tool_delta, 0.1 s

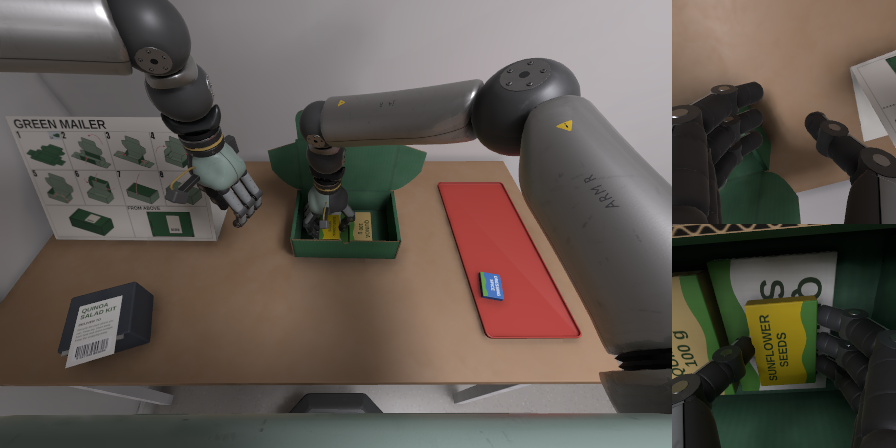R -17 577 439, 1 100 0, -100 1 1, 47, tips 0 -32 145, 23 32 146, 0 32 146, -23 32 146. L -200 411 358, -1 100 1, -89 -1 45, 34, tips 0 27 145, 23 -25 146, 0 -25 147, -23 -25 147. Base. Head 0 52. Camera 1406, 0 79 61, 100 0 0

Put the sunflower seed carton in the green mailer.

R500500501500500500485t500508499i500496500m500495500r500495499 L500500500500500500499t500500500i500500500m500500500r500501499 B500500500
